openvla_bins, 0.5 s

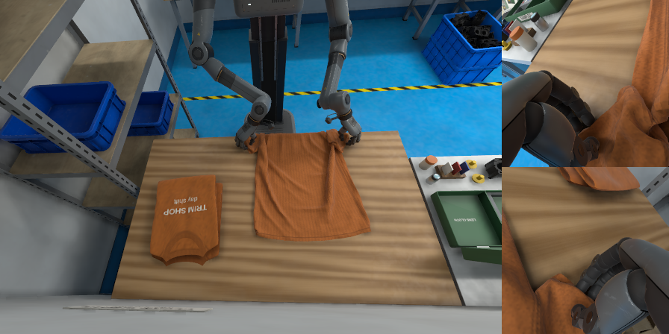R -12 -112 1137, 13 44 89, -86 49 -12, 16, tips 18 34 121, 25 65 124, 6 69 124, -15 69 121. L 459 -131 1105, 3 45 89, -81 -52 28, 16, tips 18 -35 121, 25 -66 123, 6 -70 123, -15 -69 121. Base. Camera 957, -8 -48 -87

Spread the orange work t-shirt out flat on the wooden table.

132 127 132 129 129 127 0 127 125 130 128 126 128 128 125 128 128 121 128 125 127 131 129 127 129 0 128 127 129 128 132 128 128 132 128 128 134 128 128 128 128
